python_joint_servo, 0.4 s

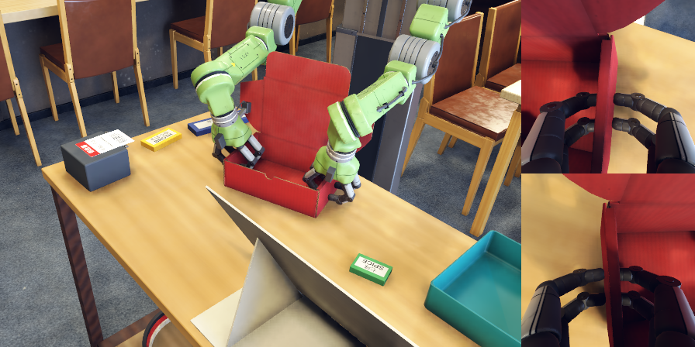R joints -6 15 28 45 141 132 48, 489 -111 18, -30 12 -94, -1 99 13, 5, tips 18 -11 128, 18 11 127, -18 11 127, -18 -11 126. L joints -4 10 26 54 142 136 50, 471 115 19, -29 -20 -94, -12 98 -17, 5, tips 19 13 130, 18 -9 130, -18 -10 127, -18 13 129. Torso joints 759. Base. Camera 1336 441 672, -72 -42 -56, -53 85 4
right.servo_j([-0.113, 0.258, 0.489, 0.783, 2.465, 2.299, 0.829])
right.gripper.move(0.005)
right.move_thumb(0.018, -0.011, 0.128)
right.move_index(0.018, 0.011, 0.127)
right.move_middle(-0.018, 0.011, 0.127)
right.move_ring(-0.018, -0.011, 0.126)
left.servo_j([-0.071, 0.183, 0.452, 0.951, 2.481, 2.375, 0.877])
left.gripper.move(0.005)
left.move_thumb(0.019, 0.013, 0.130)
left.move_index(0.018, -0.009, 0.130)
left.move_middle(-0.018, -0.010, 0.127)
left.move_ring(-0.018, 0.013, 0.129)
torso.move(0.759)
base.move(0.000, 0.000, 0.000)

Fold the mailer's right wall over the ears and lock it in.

right.servo_j([-0.110, 0.282, 0.457, 0.762, 2.485, 2.272, 0.838])
right.gripper.move(0.000)
right.move_thumb(0.019, 0.000, 0.121)
right.move_index(0.018, -0.007, 0.117)
right.move_middle(-0.018, -0.004, 0.118)
right.move_ring(-0.018, 0.005, 0.118)
left.servo_j([-0.093, 0.227, 0.395, 0.918, 2.492, 2.304, 0.933])
left.gripper.move(0.000)
left.move_thumb(0.019, 0.000, 0.121)
left.move_index(0.018, 0.012, 0.115)
left.move_middle(-0.018, 0.005, 0.118)
left.move_ring(-0.018, -0.007, 0.116)
base.move(0.000, 0.000, 0.001)
